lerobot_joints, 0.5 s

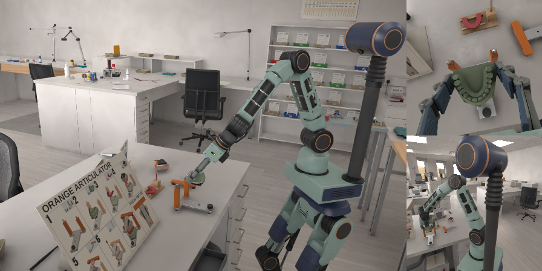R joints 6 21 20 115 117 -38 99, 576 -16 148, 45 -35 -82, -62 -79 0, 77. Torso joints 401. Base. Camera 925 1086 701, -31 -90 -32, -95 31 5
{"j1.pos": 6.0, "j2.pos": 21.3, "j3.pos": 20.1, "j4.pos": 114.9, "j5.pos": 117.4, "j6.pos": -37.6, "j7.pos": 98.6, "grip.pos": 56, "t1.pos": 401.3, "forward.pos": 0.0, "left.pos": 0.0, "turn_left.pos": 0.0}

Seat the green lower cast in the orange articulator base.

{"j1.pos": 1.2, "j2.pos": 28.9, "j3.pos": 14.7, "j4.pos": 117.5, "j5.pos": 103.3, "j6.pos": -33.1, "j7.pos": 114.6, "grip.pos": 50, "t1.pos": 401.4, "forward.pos": -0.2, "left.pos": -0.1, "turn_left.pos": 0.0}
